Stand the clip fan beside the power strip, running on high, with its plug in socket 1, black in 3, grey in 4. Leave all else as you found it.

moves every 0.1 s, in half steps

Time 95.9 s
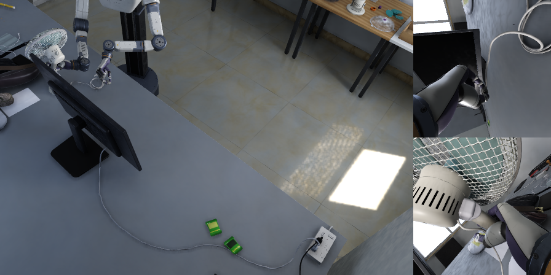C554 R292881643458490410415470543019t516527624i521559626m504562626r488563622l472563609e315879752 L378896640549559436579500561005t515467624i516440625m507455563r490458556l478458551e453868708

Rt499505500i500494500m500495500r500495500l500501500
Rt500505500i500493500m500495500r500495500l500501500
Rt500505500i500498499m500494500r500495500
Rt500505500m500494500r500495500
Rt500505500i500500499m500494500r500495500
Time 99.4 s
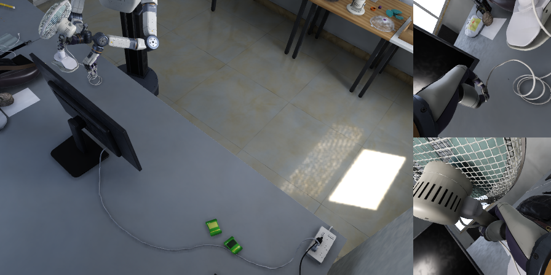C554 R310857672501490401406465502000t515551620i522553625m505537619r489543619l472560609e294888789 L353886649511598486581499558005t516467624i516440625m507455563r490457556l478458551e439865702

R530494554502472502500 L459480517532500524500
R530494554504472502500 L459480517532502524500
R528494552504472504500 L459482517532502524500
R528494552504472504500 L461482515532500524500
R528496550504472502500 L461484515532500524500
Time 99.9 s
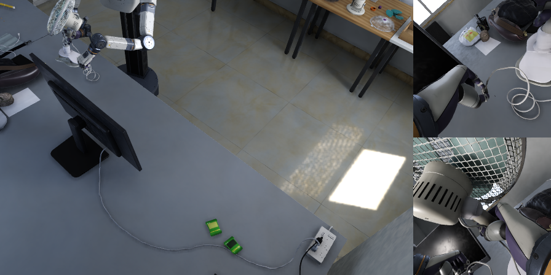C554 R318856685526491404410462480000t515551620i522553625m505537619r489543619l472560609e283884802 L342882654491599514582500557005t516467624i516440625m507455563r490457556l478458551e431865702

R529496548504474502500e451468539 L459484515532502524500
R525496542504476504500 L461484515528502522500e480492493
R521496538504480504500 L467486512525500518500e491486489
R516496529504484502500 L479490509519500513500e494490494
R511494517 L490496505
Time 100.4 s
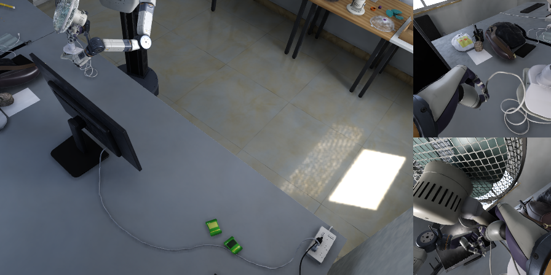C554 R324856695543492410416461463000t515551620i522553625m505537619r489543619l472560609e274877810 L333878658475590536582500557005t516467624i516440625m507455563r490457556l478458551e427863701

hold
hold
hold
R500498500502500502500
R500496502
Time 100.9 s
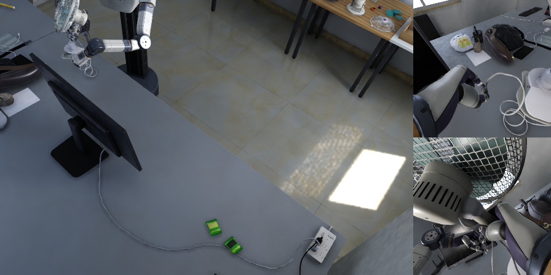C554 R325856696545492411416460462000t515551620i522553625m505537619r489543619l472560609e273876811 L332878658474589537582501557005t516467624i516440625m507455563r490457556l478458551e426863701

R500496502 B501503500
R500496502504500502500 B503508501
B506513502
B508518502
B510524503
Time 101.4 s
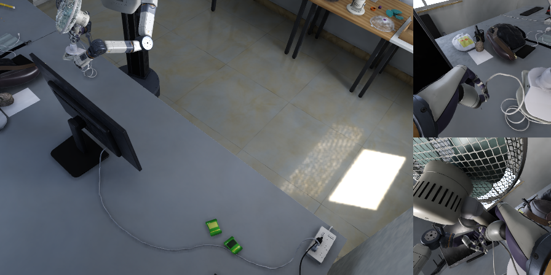C554 R328856693545492411417460461000t515551620i522553625m505537619r489543619l472560609e277876807 L335878655474589537582501557005t516467624i516440625m507455563r490457556l478458551e431863697

B513529504
B515533504
B516538504
B518542505
B521546506
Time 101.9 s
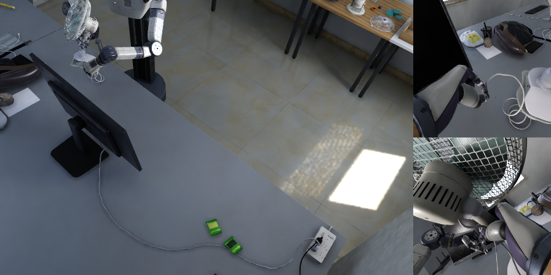C554 R346856678547492412418460460000t515551620i522553625m505537619r489543619l472560609e293876792 L355878640473589536581501558005t516467624i516440625m507455563r490457556l478458551e448863685

B523550507
L502500500 B525553507
B526556507
B527559507
R502496502504500502500 B529561507
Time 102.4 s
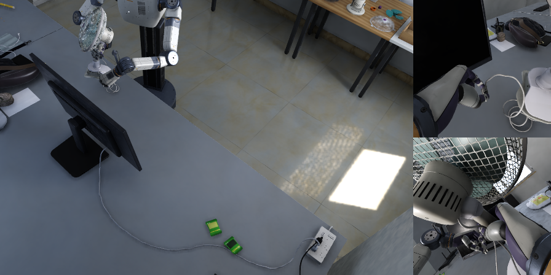C554 R374856655549492413419460458000t515551620i522553625m505537619r489543619l472560609e317876767 L383878618472589536580501560005t516467624i516440625m507455563r490457556l478458551e476863665

B531561508
B532564508
B532566508
R504494502 B533566509
B534566509
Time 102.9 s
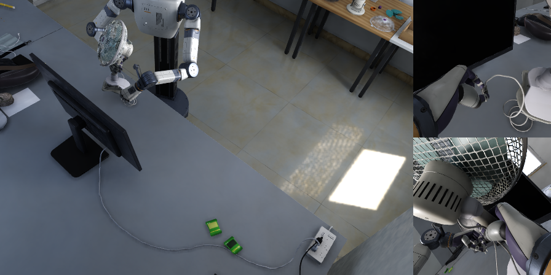C554 R407856628552493415420460455000t515551620i522553625m505537619r489543619l472560609e347876738 L417878591471589535578501563005t516467624i516440625m507455563r490457556l478458551e508863641

B534564508
R498498500504500500500 B535563508
B535564508
B534562508
B533560508
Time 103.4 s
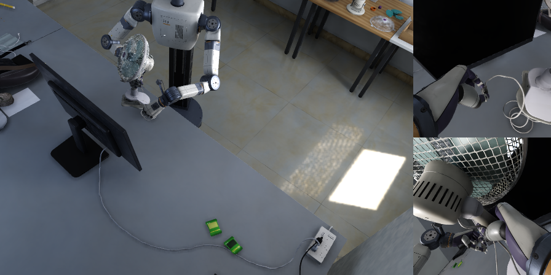C554 R440856600554493416421460452000t515551620i522553625m505537619r489543619l472560609e376876709 L452878564470589534576501565005t516467624i516440625m507455563r490457556l478458551e541863616

B532557508
B531554507
R496496504 B530552507
B529548506
B527545506
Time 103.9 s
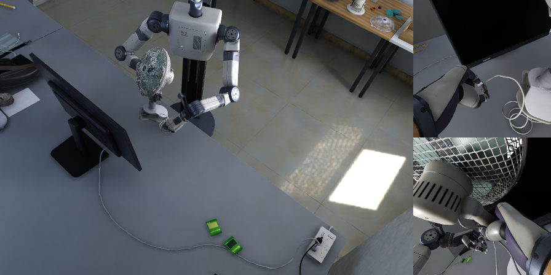C554 R469856577557493418423460450000t515551620i522553625m505537619r489543619l472560609e402876684 L481878541469589533574501567005t516467624i516440625m507455563r490457556l478458551e569863596

B524541505
B522536505
B520532504
B517527504
B514523503
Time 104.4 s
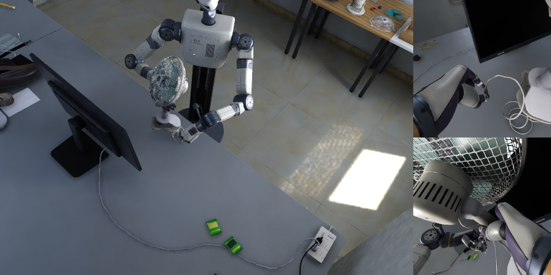C554 R487856563558493419424460449000t515551620i522553625m505537619r489543619l472560609e419876667 L500878527468589533573501568005t516467624i516440625m507455563r490457556l478458551e588863582

B511518503
B509513502
B505508501
B502504500
B502503500
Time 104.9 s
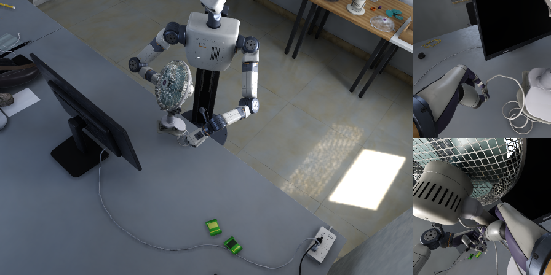C554 R495856556558493419424460448000t515551620i522553625m505537619r489543619l472560609e425876662 L508878521468589533572501569005t516467624i516440625m507455563r490457556l478458551e594863578

B504506501
B507511502
B510517502
B514522503
B517526504
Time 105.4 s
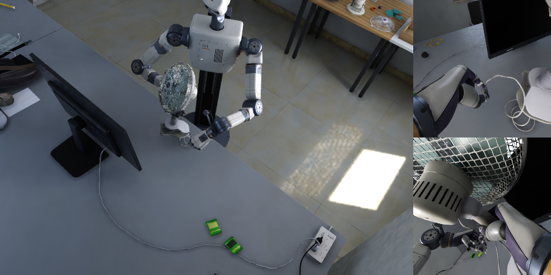C554 R500856553559493419424460448000t515551620i522553625m505537619r489543619l472560609e431876656 L513878517468589532572501569005t516467624i516440625m507455563r490457556l478458551e601863573

B519530504
B522534504
Lt503468485i506533483 B525538505
B528542506
B531546507
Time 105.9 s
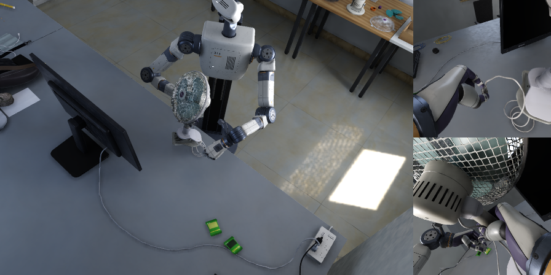C554 R520856536560493421425460447000t515551620i522553625m505537619r489543619l472560609e449876639 L535878500468589532571501571005t515467624i516440625m507455563r490457556l478458551e620863559

B532548507
B535552507
B536553508
B538555508
Lt506468486 B540557508
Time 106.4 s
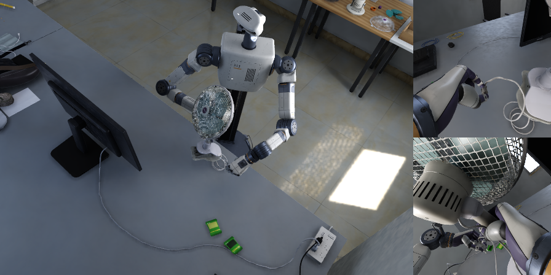C554 R550856513563493422427460445000t515551620i522553625m505537619r489543619l472560609e475876614 L565878477467589531569501573004t514467624i517440625m507455563r490457556l478458551e648863539

B542558508
B543558509
B542558509
B543559509
B544559508
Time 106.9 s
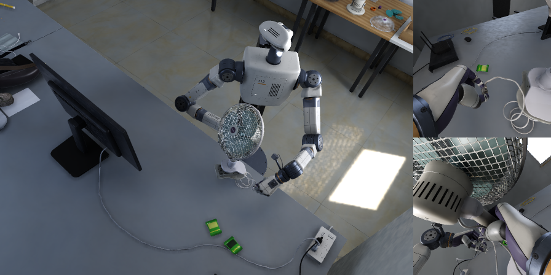C554 R584856485565493425429460442000t515551620i522553625m505537619r489543619l472560609e505876584 L600878451466589530566501575005t515467624i517440625m507455563r490457556l478458551e681863515

B545558508
B544556508
B543555509
B543555509
B541552508
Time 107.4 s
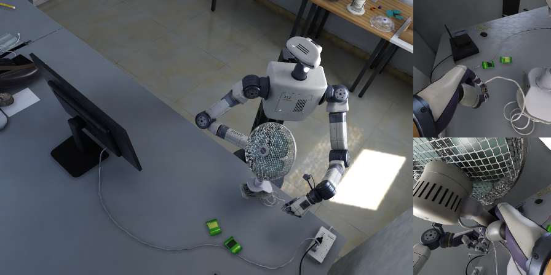C554 R617856459568493427431460440000t515551620i522553625m505537619r489543619l472560609e536876555 L634878425465589529564501577005t515467624i517440625m507455563r490457556l478458551e713863492

B541549507
B539546507
B536544507
Lt507468485i506532483 B533540506
B531536505
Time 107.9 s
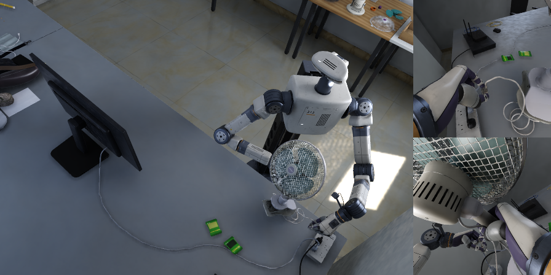C554 R645856437570493428432460438000t515551620i522553625m505537619r489543619l472560609e561876531 L663878403464589528562501579005t515467624i516440625m507455563r490457556l478458551e740863473

B529533505
B526530505
Lt501468486 B523526504
B519521503
B515517503
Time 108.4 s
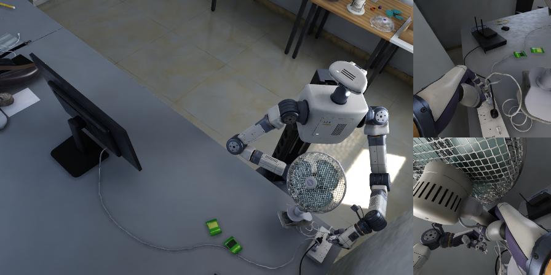C554 R662856423571493430433460437000t514551620i522553625m505537619r489543619l472560609e576876516 L681878390463589527560501580005t520467624i516440625m507455563r490457556l478458551e757863460

B511513502
B508509501
Lt500468485 B504504501
hold
hold
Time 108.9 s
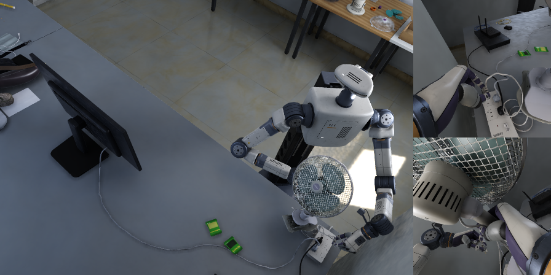C554 R667856419571493430434460437000t514551620i522553625m505537619r489543619l472560609e581876512 L686878386463589527560501580005t519467624i516440625m507455563r490457556l478458551e761863457

hold
Lt500468485
hold
hold
hold
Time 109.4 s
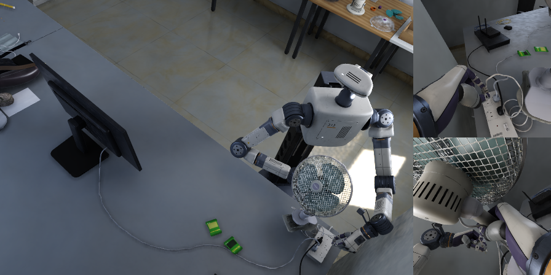C554 R667856420571493430434460437000t514551620i522553625m505537619r489543619l472560609e581876512 L686878386463589527560501580005t517467624i516440625m507455563r490457556l478458551e761863457

hold
hold
Lt500468486i506533483
hold
hold
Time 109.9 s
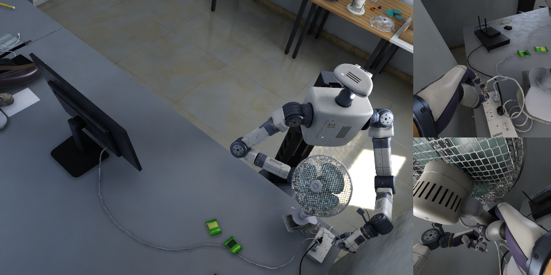C554 R667856420571493430434460437000t514551620i522553625m505537619r489543619l472560609e581876512 L686878387463589527560501580005t514467624i517440625m507455563r490457556l478458551e761863457

hold
Lt508468486i505533483
hold
Lt512468486i505532483
hold
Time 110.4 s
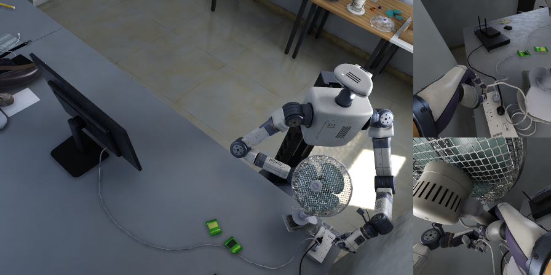C554 R667856420571493430434460437000t514551620i522553625m505537619r489543619l472560609e581876512 L686878387463589527560501580004t509467624i517440625m507455563r490457556l478458551e761863457

hold
hold
hold
hold
hold
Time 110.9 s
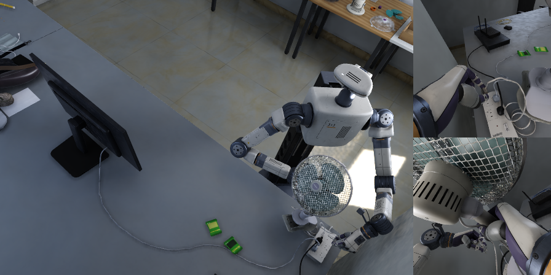C554 R667856420571493430434460437000t514551620i522553625m505537619r489543619l472560609e581876512 L686878387463589527560501580005t514468624i516440625m507455563r490457556l478458551e761863457

hold
hold
hold
hold
hold
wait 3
